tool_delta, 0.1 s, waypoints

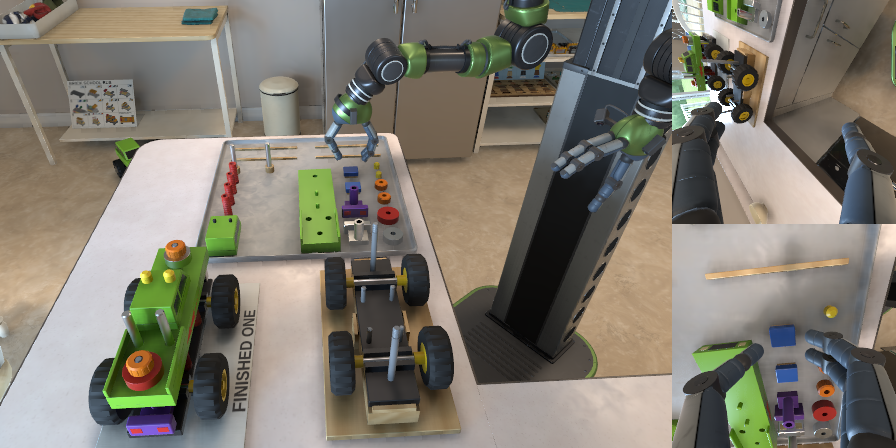R 35 589 1005, 1 100 0, 100 -1 5, 45, tips 0 -31 145, 12 31 146, -12 31 146. L 422 467 682, -66 72 -23, 68 69 23, 126, tips 0 75 145, 12 -74 147, -12 -74 147. Base. Camera 1567, 0 63 78, 100 0 0

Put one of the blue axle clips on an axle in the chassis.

R500500512500499500499t500501500i500500500m500499500 L499500500500500500500 B500500500
